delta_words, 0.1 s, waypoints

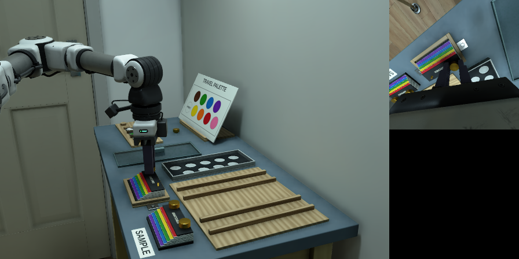R -114 361 822, 0 100 0, 2 0 100, 21. Base. Camera 407, -1 31 95, 100 2 0

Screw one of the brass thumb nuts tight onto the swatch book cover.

R down 2 cw 22 close 8 B500499500
